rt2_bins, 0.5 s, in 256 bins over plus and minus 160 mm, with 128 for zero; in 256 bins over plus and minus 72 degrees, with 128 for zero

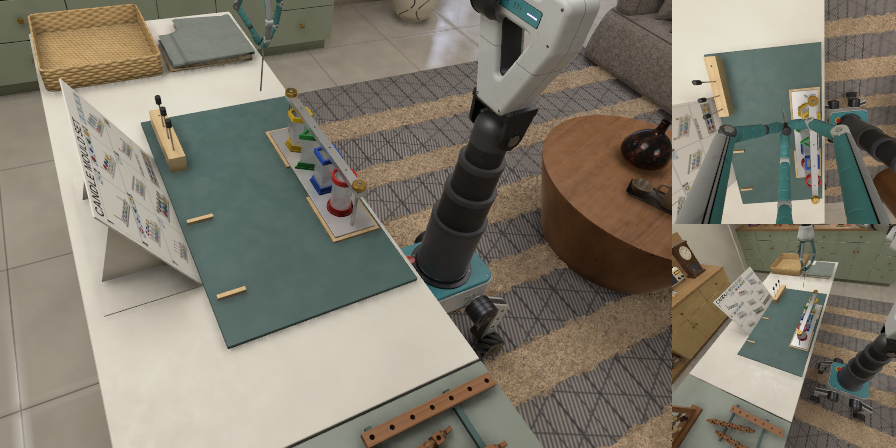R 491 -319 1084, 0 0 -100, -81 58 0, 7, tips 0 -7 198, 11 7 199, -8 6 199. Base. Camera 881 711 1664, -37 -58 -73, -89 44 10

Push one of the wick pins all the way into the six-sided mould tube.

0 80 157 123 128 129 99 215 128 127 128 126 131 127 126 126 129 128 128 128
